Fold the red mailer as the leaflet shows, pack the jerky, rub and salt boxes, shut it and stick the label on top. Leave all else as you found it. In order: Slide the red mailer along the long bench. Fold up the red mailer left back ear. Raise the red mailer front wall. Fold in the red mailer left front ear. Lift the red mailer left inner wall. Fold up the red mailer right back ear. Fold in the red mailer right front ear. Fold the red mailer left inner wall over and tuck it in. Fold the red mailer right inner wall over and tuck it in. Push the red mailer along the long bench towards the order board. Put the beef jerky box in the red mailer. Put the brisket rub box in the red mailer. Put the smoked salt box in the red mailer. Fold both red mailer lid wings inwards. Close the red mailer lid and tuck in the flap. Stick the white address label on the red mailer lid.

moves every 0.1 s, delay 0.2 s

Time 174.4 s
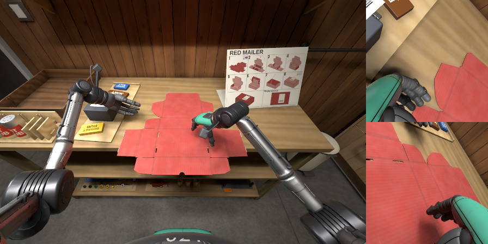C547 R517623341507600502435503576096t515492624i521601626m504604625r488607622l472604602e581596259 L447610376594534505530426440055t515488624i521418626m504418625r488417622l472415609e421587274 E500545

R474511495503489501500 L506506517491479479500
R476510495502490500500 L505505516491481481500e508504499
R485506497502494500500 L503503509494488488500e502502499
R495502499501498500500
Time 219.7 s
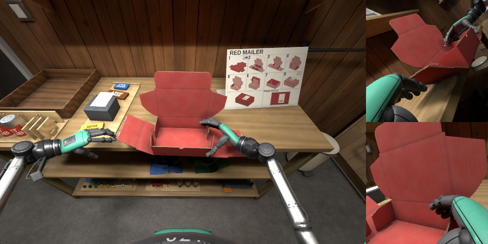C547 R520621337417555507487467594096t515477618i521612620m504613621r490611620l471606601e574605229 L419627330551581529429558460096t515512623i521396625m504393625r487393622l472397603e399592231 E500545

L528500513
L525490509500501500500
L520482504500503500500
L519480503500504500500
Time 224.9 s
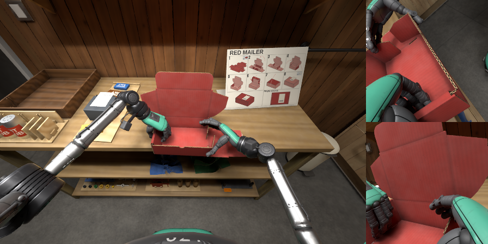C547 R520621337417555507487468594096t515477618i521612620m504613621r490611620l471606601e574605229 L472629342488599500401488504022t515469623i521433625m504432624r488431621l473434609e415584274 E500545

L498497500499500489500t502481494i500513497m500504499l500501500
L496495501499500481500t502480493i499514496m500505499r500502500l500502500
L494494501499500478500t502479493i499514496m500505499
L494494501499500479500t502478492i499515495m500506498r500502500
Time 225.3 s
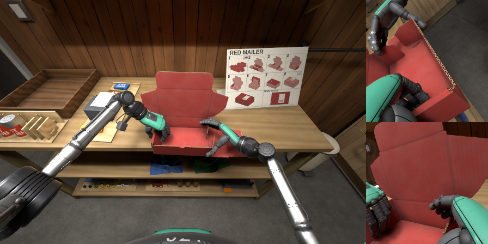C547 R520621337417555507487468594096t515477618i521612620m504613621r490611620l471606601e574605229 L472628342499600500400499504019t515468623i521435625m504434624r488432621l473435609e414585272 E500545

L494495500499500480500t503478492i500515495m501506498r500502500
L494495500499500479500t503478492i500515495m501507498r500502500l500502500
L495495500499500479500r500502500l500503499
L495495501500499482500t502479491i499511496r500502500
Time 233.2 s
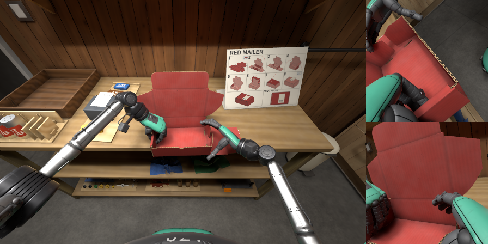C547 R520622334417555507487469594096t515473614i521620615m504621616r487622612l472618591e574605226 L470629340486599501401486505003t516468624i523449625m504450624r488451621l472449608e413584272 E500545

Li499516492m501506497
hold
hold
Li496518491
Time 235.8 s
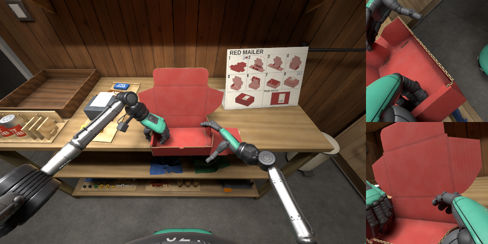C547 R519622332417555511491469595096t515473614i521620615m504621616r487622612l472618591e573605222 L470629340486599501401486509035t515478624i520428625m504428625r487428622l472426609e413584273 E500545

L500485500
L501460500
L495450501500497496500
L483461501500491489500
L480483501499490488500
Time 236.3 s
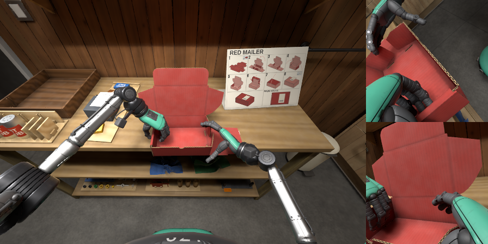C547 R519622332417555511491469595096t515473614i521620615m504621616r487622612l472618591e573605222 L470621340486599501401486509035t515478624i521428625m504428625r487428622l473426609e412582274 E500545

L487506501499494493500
L495517501
L499518500500499500500
L501513500i500501500m500501501
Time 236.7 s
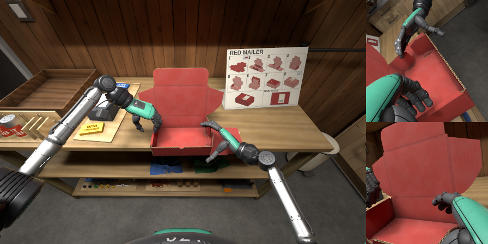C547 R519622332417555511491469595096t515473614i521620615m504621616r487622612l472618591e573605222 L465613341499600500400499498035t515478624i521428625m504428625r487428622l473426609e407582270 E500545

hold
hold
hold
hold
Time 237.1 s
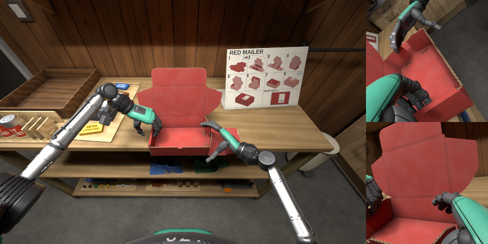C547 R519622332417555511491469595096t515473614i521620615m504621616r487622612l472618591e573605222 L464618341499600500400499497034t515478624i521429625m504428625r487428622l473426609e407583269 E500545

hold
hold
L499499499
hold
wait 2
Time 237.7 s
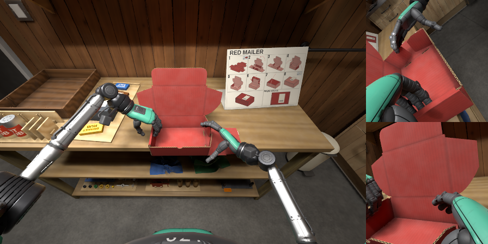C547 R519622332417555511491469595096t515473614i521620615m504621616r487622612l472618591e573605222 L464618341499600500400499497034t515478624i521429625m504429626r487428622l473426609e407583269 E500545

L495486500
L491477501
L493489501500501500500
L498508500
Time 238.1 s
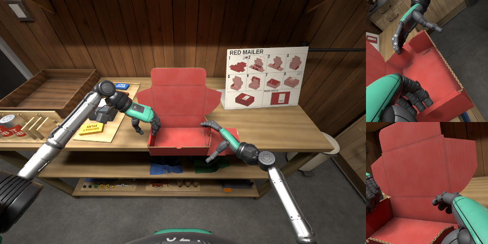C547 R519622332417555511491469595096t515473614i521620615m504621616r487622612l472618591e573605222 L463614341499600500400499497034t515478624i521429625m504429626r487428622l473426609e406583269 E500545

L501515500
L499516500
L498515500m500497502
Lm500495504
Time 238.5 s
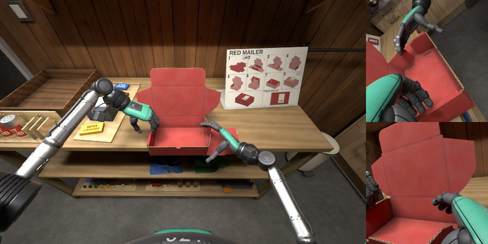C547 R519622332417555511491469595096t515473614i521620615m504621616r487622612l472618591e573605223 L462614341501600501400501498032t515478624i521429625m504432623r487428622l473426609e405582270 E500545

hold
hold
Lm499493506
Lm499492506
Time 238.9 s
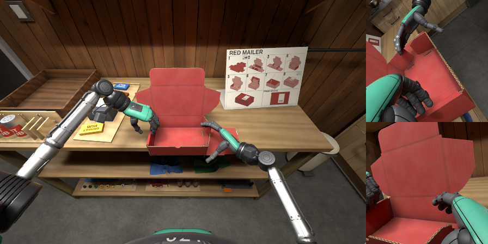C547 R519622332417555511491469595096t515473614i521620615m504621616r487622612l472618591e573605223 L462615341501600501400501498032t515478624i521429625m505434621r487428622l473426609e406583269 E500545

Lm499490507
L497512500m499489507
L497514500m499488508
L497515500m499487508
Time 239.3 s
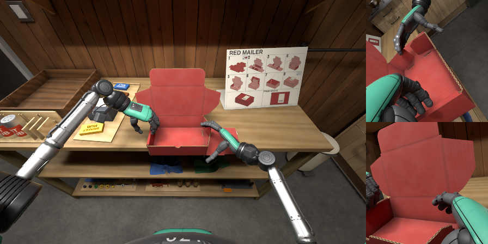C547 R519622332417555511491469595096t515473614i521620615m504621616r487622612l472618591e573605223 L462615341501600501400501498032t515478624i521429625m504433622r487428622l473426609e406583269 E500545

L497517500m499485508
hold
Lm499484508
R499501503499500500500 L497518500
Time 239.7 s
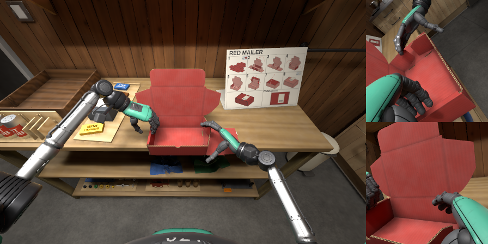C547 R519622332417555511491468594096t515473614i521620615m504621616r487622612l472618591e573605223 L462615342502600502400502498032t515478624i521429625m504433622r487428622l473426609e406583270 E500545

Lm499483508
hold
R504497501t500496498i500503498m500503498r500503498l499503497 L499508501t500505500i500495500m499476507r500495500l500495500
R512489499 L504488502498500504500t500511500i500489500m499470506r500489500l501492500
R519484496i500503498m500503498 L519474504500501504500t500516500i500484500m500477499r500486500l500485500
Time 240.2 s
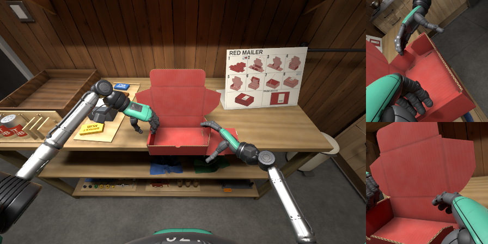C547 R519621332417555510491469595096t515473614i521620615m504621616r487622612l472618591e573605223 L462614342502600502400502498032t515478624i521429625m504433623r487428622l473426609e406583270 E500545

R524484493 L540476504503501505500t500518500i500482500m501492496r500484500l500486499
R527487491 L550498503504500505500t500518500i500484500m501495497r500482500l500486496
R527490490 L545522502503500504500t500517499i500486500m500492498r500481500l500489495
R526493490 L531541501t500512499
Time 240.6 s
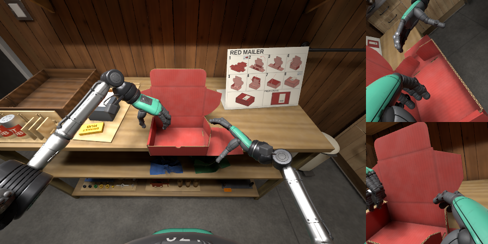C548 R528615330417555510492469595096t515469612i521624612m504624614r487625610l471621589e578603220 L474608342495600503400495499074t515496625i521410625m504403626r487411622l472409609e410581274 E500545

R525496488 L516550501
R524497486 L506548500i500497500m500499500l499494497
R524497485 L501536499l499494497
R520497488 L499522499l499494497
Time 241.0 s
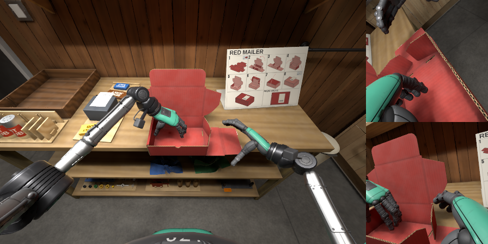C548 R540613325417555511492469595096t515469612i521624612m504625614r487625610l471621589e582600215 L485625343493600504400493499096t515511623i521399625m504395625r487395622l473403606e419585275 E500545

R511499494 L500510499i500499500
hold
Lm500498501
hold
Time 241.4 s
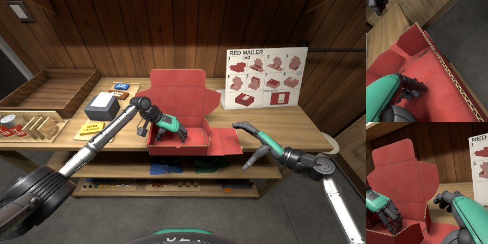C547 R547612321417555511492469595096t515469612i521624612m504625614r487625610l471621589e584598211 L486631344495600506400495499096t515511623i521396625m504397624r487395622l472398603e420587274 E500545

hold
Lm500497502
R501500502
Lm500496502
hold
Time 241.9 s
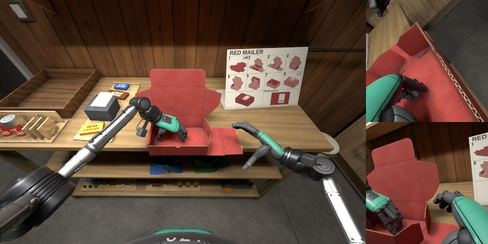C547 R547612321417555510492469595096t515469612i521624612m504625614r487625610l471621589e585598211 L486631344496600506400496499096t515511623i521396625m504397625r487395622l472397603e420588274 E500545

Lm500495501
hold
R501502500501500499500t500503501i500497502m500497502r500497502l501499502 Lm500495500
R505512491503503490500t500508505i500492506m500492506r500491506l501494506
R508525480507506481500t500512507i500488508m500488508r500487509l501489510 Lm500494500
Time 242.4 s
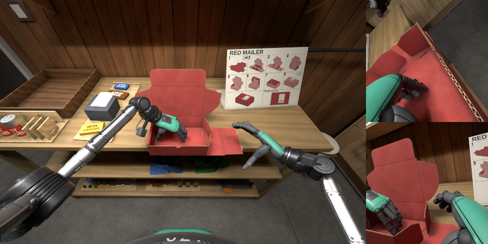C547 R547612321417555510492469595096t515469612i521624612m504625614r487625610l471621589e585598212 L486631344496600506400496499096t515511623i521396625m504397626r487395622l472397603e420588274 E500545

R509535474511506478500t500509506i500488508m500488508r500488508l500488510
R508541473513505478500t500506503i500489506m500489506r500490506l500490508
R508544473514505479500t500503502i500495503m500495503l500495503 L499508499m500494500
R508545475515504481500t500503502i500496502m500496502l500497502e477488470 Lm500494500
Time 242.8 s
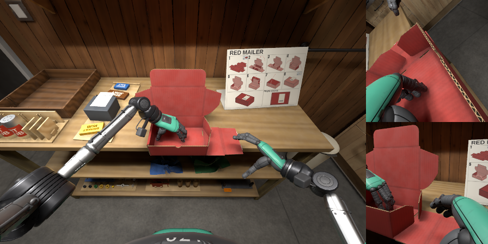C547 R550622314432570522490462592096t515479618i521613620m504613621r487613618l472611598e581596200 L486631344496600506400496499096t515511623i521396625m504397625r487395622l472397603e420588274 E500545

R514545487517503484500t500505503i500499501m499500500e488495488
R522546501518502487500t500506501i500493503m500496501e489508507 Lm500494500
R526546510518502489500t500499499i500499500m500499500e488518522
R525543515518502491500t500503501i500499500e493520530
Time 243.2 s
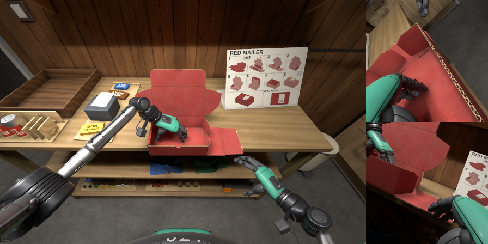C547 R556641305456579543482445581096t515484621i521607624m504607625r487607621l471605602e571592188 L486631344496600506400496499096t515511623i521396625m504396625r487395622l472397603e420588274 E500545

R513526520512502494500t500501501i500503499m500501500e502514527
R499508523e506508519
R492500524e504505515
R491498523e502505514
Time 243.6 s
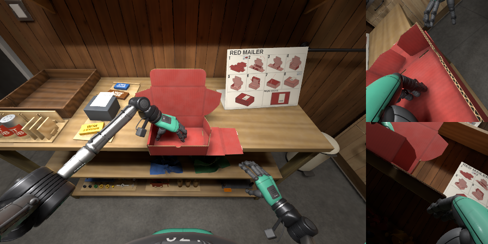C547 R565657311466570562476429567096t515487622i521605624m504606625r487607622l471604602e568599199 L486631344496600506400496499096t515511623i521396625m504396625r487395622l472397603e420588273 E500545

R494491515499499499500t500499500e506501506
R499483506500498499500e511496496 Lm500493500
R502479501500497499500
R502477501499497499500
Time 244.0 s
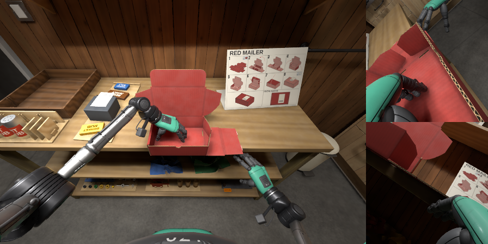C547 R561656320467571562475430567096t515488623i521606624m504607625r487607622l471604602e570601204 L486631344496600506400496499096t515511623i521396625m504396625r487395622l472397603e420588273 E500545

R502478501499496500500
R502477502499496500500
R498470504498494498500
R492462504497490497500e541481502 Lm499493501
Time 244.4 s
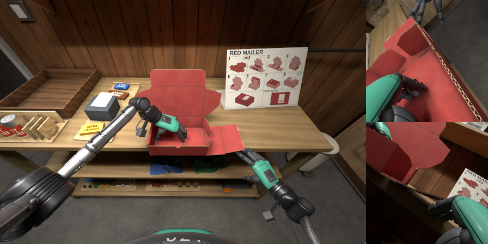C547 R562646320465572560471431566096t515487623i521606624m504606625r488606622l471604602e577598202 L486631344496600506400496499096t515511623i521396625m504396625r487395622l472397603e420588274 E500545

R486460506497488497500e547477509
R481462507497488497500e545476516
R478463510497488497500e542477524
R474466512497487497500e538478532
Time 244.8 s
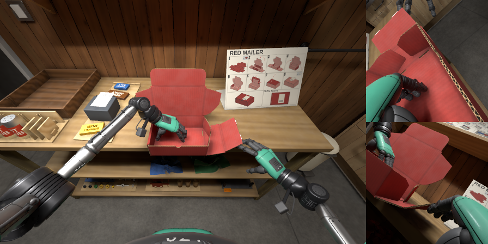C547 R559632321460575552460435564096t515487623i520603625m504606625r487607622l471604602e593590203 L486631344496600506400496499096t515511623i521396625m504396626r487395622l472397603e420588274 E500545

R469473514498485498500i502505498e529484540 Lm500492499
R466479516498484498500i502505498e518492544
R465486518498483497500i501502499e507500547 Lm500492499
R465491518499483497500i500500501e497507546
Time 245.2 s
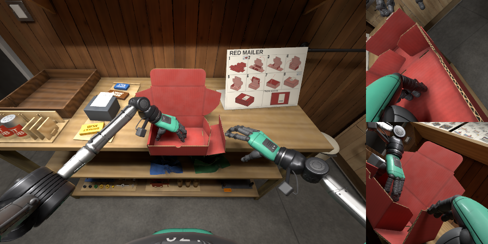C547 R547617326454579541445439557096t515487623i520605624m504606625r487607622l471604602e610581217 L486631344496600506400496499096t515511623i521396625m504396626r487395622l472397603e420588274 E500545

R478495512500489498500e494507529
R492499505e497504510
Lm499494500
hold
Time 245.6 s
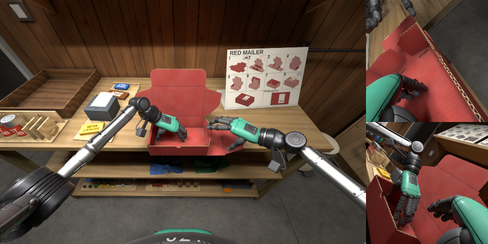C547 R533613331450582529431443544096t515488623i521607624m504606625r487607622l471604602e611581234 L486631344496600506400496499096t515511623i521396625m504395625r487395622l472397603e420588273 E500545

R502501502498501501500t500498499i500503499m500502499r500502499l500502499
R510506505488504500500t500492496i500511495m500508496r500508496l500507495
R520512508476508499500t500488493i500513492m500512492r500511493l500512491
R522517511470511498500t502483490i500516489m500515490r500513491l499515487
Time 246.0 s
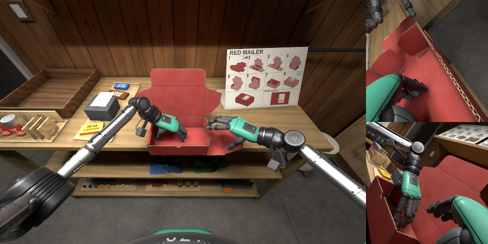C547 R533612331450582528431443545096t515487623i521605624m504607625r487607621l471605602e611582235 L486631344496600506400496499096t515511623i521396625m504395625r487395622l472397603e420588274 E500545

R520520513470513497500t499483487i500517487m500513490r500513490l498515485 Lm500495500
R516525516470514497500t499488490i500513489m500511491l498510489
R511527516472514497500m500508494r500508493l499505495
R496521507482509498500t500498497m500505496r500506495l499502498
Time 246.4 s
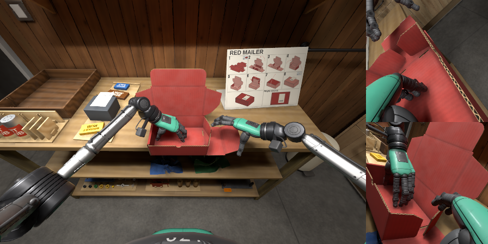C547 R541620334455589500439469573096t516470613i521623613m504622615r487622612l471620589e614575243 L486631344496600506400496499096t515511623i521396625m504395625r487395622l472397603e420588274 E500545

R480511497493505499500
R471504492499504499500
R469500492500505499500
R469500498500506500500
